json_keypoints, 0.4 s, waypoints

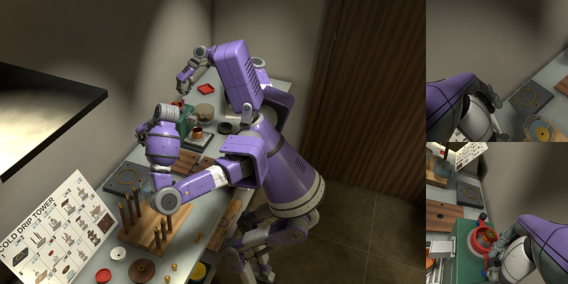R 564 -334 254, 0 0 -100, 57 82 0, 13, tips 15 30 124, 24 58 126, 6 59 125, -10 43 56. L 418 250 384, 0 0 -100, -99 15 0, 43, tips 15 -18 124, 24 -75 126, 6 -76 125, -10 -40 66. Base. Camera -230 1179 1313, 30 -71 -64, -92 -39 1
{"right": {"points": [564.5, -334.6, 373.9, 554.6, -347.8, 253.9, 573.5, -320.5, 254.0], "thumb": [14.7, 30.4, 124.0], "index": [24.1, 57.8, 125.7], "middle": [6.3, 59.5, 125.2], "ring": [-9.9, 43.1, 55.5]}, "left": {"points": [417.9, 250.6, 504.4, 387.4, 255.0, 384.3, 449.4, 245.7, 384.6], "thumb": [14.6, -17.7, 124.0], "index": [23.6, -75.1, 125.6], "middle": [6.1, -75.6, 125.1], "ring": [-9.9, -40.2, 66.2]}, "base": [0.0, 0.0, 0.000]}

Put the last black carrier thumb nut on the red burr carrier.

{"right": {"points": [581.4, -331.3, 354.5, 576.8, -339.8, 234.5, 586.9, -322.5, 234.6], "thumb": [16.4, 49.6, 117.2], "index": [21.7, 46.7, 121.5], "middle": [5.9, 51.6, 121.4], "ring": [-9.9, 42.5, 56.0]}, "left": {"points": [417.9, 250.7, 504.4, 387.6, 255.0, 384.3, 449.0, 245.8, 384.5], "thumb": [14.7, -18.6, 124.0], "index": [23.6, -74.5, 125.6], "ring": [-9.9, -40.2, 66.3]}, "base": [-0.2, 0.2, 0.000]}
